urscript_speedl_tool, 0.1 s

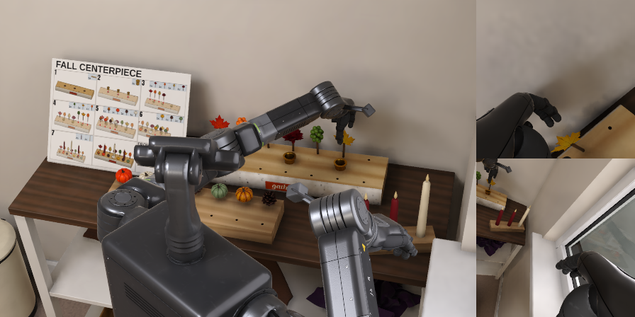R 163 987 908, 0 100 0, 72 0 69, 96, tips 15 -12 123, 21 106 124, 4 106 125, -13 107 122, -28 104 102. L 207 1300 1679, 3 99 10, -37 10 -92, 51, tips 15 -13 125, 24 -80 126, 7 -80 126, -10 -41 66, -22 -40 60. Base. Camera 1446, -4 63 77, 100 6 0

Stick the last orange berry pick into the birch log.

speedl(in_tool([0.000, 0.000, 0.000, 0.00, 0.00, 0.00]), a=5) # right
rq_move(0) # right
set_thumb([0.000, 0.000, 0.000]) # right
set_index([0.000, 0.000, 0.000]) # right
set_middle([0.000, 0.000, 0.000]) # right
set_ring([0.000, 0.000, 0.000]) # right
set_little([0.000, 0.000, 0.000]) # right
speedl(in_tool([-0.092, 0.076, -0.052, 0.02, 0.08, 0.08]), a=5) # left
rq_move(118) # left
set_thumb([0.000, 0.000, 0.000]) # left
set_index([0.000, 0.000, 0.000]) # left
set_middle([0.000, 0.000, 0.000]) # left
set_ring([0.000, 0.000, 0.000]) # left
set_little([0.000, 0.000, 0.000]) # left
set_base([0.000, 0.000, 0.00])
